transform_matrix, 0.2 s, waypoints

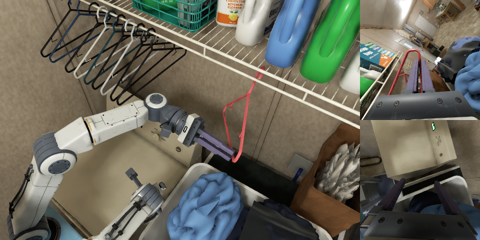R 597 -43 486, 32 37 -87, 92 -35 18, 80. L 728 -235 749, 1 -100 -8, -60 5 -80, 6. Camera 357 -380 1355, 49 40 -77, 62 -79 -2
right matrix: 0.240 0.917 0.317 0.597 0.859 -0.353 0.371 -0.043 0.452 0.184 -0.873 0.486; gripper: 0.080
left matrix: -0.800 -0.600 0.014 0.728 -0.057 0.052 -0.997 -0.235 0.598 -0.798 -0.075 0.749; gripper: 0.006

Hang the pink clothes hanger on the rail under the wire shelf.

right matrix: 0.240 0.917 0.318 0.597 0.859 -0.353 0.370 -0.043 0.452 0.184 -0.873 0.486
left matrix: -0.829 -0.559 -0.008 0.720 -0.032 0.062 -0.998 -0.229 0.558 -0.827 -0.069 0.733; gripper: 0.000
